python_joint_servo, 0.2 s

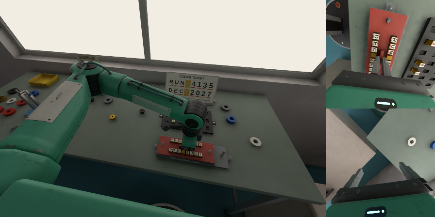R joints 100 90 -83 110 -84 106 -124, 429 -549 231, -1 -1 -100, 58 81 -1, 110. L joints 89 13 -100 114 84 -81 11, 418 -41 52, 1 0 -100, 100 -1 1, 7. Torso joints 621. Base. Camera 134 11 564, 69 12 -72, 17 -99 0
right.servo_j([1.740, 1.579, -1.441, 1.920, -1.473, 1.856, -2.165])
right.gripper.move(0.110)
left.servo_j([1.550, 0.234, -1.744, 1.993, 1.465, -1.418, 0.187])
left.gripper.move(0.007)
torso.move(0.621)
base.move(0.000, 0.000, 0.000)

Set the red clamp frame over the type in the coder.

left.servo_j([1.551, 0.233, -1.743, 1.992, 1.466, -1.419, 0.187])
left.gripper.move(0.022)
